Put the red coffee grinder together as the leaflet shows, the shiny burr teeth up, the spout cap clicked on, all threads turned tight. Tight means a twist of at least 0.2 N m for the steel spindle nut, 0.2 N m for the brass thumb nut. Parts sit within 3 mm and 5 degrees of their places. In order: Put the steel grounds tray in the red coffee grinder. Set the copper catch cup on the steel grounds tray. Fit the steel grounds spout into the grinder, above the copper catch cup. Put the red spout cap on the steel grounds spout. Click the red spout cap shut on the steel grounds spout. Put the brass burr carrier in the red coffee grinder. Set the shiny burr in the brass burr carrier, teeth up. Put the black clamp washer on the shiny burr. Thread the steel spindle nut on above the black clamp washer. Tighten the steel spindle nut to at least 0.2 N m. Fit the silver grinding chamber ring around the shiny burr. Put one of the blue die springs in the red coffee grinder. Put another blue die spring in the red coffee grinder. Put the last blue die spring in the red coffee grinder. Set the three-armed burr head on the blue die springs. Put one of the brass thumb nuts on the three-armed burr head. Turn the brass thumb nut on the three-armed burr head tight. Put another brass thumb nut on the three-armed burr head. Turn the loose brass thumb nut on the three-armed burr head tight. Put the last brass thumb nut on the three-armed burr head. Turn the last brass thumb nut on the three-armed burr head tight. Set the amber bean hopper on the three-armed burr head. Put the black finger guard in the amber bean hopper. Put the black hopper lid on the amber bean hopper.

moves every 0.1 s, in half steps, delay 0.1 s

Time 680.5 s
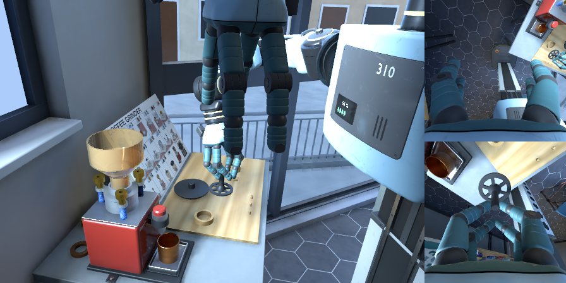C524 R511596421521594473578501562009t519487631i519513631m481506630r481494630e542531499 L508525327500600500482500598112t519566631i519434631m481434631r481566631e561483273

R435382478502496500500
R432384477502494500500e434486466
R428388475502494500500e426482455
R424390474502494500500e425480450
R417396473e421478440
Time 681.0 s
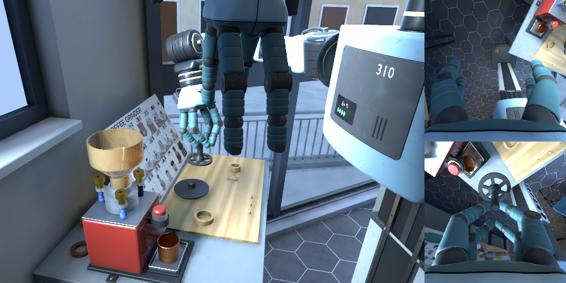C524 R497572417522594475576499564009t519487631i519513631m481506630r481494630e531529493 L508525327500600500482500598112t519566631i519434631m481434631r481566631e561483273

R411400473502496502500e420476434
R404410470e424474425
R398418469502498502500e427468417
R391432466
R385446466
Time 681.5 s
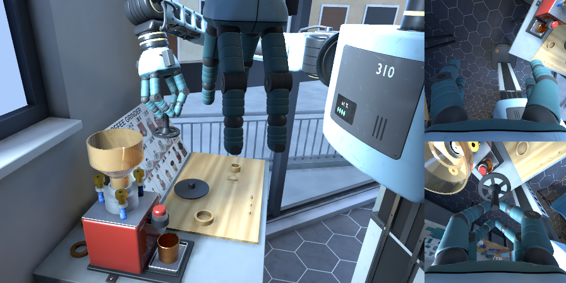C524 R477553411523595477575498566009t519487631i519513631m481506630r481494630e515524479 L508525327500600500482500598112t519566631i519434631m481434631r481566631e561483273

R381468464
R383494466
R411534473
R446568482
R476592492
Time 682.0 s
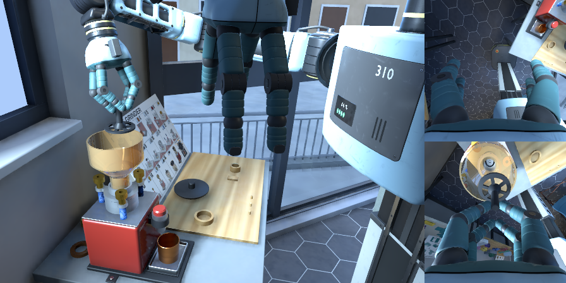C524 R454551404524594477575497567009t519487631i519513631m481506630r481494630e504519458 L508525326500600500482500598112t519566631i519434631m481434631r481566631e561483273

R492598502
R500586502
R502568502
R502542500
hold
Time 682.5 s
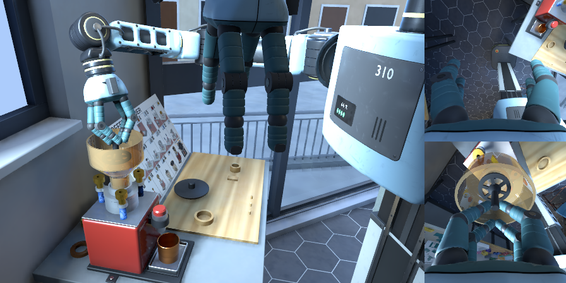C524 R452569403523595477575498566009t519487631i519513631m481506630r481494630e503526457 L508525327500600500482500598112t519566631i519434631m481434631r481566631e561483273

hold
hold
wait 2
R504500501t500504499i500491497
R506502501
R506506501
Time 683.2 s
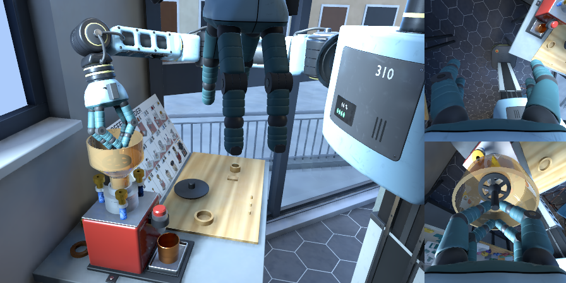C524 R452570403522595477575498566009t519487631i519513631m481506630r481494630e503528458 L508525327500600500482500598112t519566631i519434631m481434631r481566631e561483273

R506510501
R504514501
R504516499
hold
R502504500
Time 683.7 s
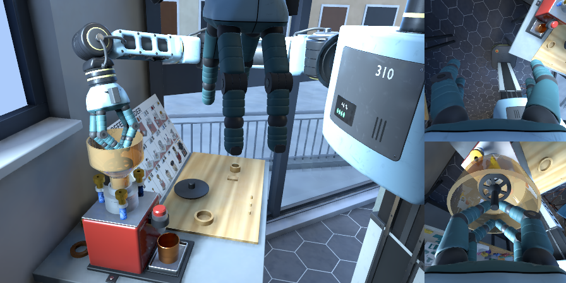C524 R452572403522595477575498566009t519487631i519512631m481506630r481494630e504529458 L508525327500600500482500598112t519566631i519434631m481434631r481566631e561483273

hold
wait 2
Rt500504499i500494498m500497499r500504499
Rt500501499i500498499m500499499r500501499
Rt500499500i500501500m500501500r500499500
Rt500497500i500503500m500503500r500497500
